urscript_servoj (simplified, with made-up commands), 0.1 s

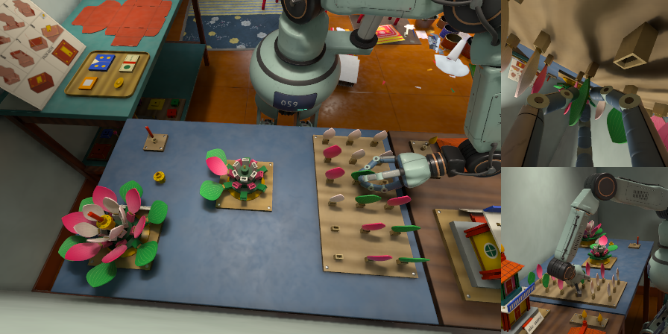R joints -46 60 86 -40 83 74, 353 192 55, 0 -85 -53, 100 0 0, 18, tips 0 -17 147, 15 9 147, -15 9 146. Torso joints 280. Base. Camera 687 -99 652, -50 -5 -86, -7 100 -1
servoj([-0.7972, 1.0520, 1.5050, -0.7062, 1.4411, 1.2920])
rq_move(222)
set_thumb([0.000, -0.017, 0.147])
set_index([0.015, 0.009, 0.147])
set_middle([-0.015, 0.009, 0.146])
set_torso([0.280])
set_base([0.000, 0.000, 0.0000])

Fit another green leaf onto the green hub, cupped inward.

servoj([-0.7986, 1.0509, 1.5087, -0.7053, 1.4397, 1.2944])
rq_move(236)
set_thumb([0.000, -0.012, 0.147])
set_index([0.011, 0.006, 0.147])
set_middle([-0.012, 0.007, 0.146])
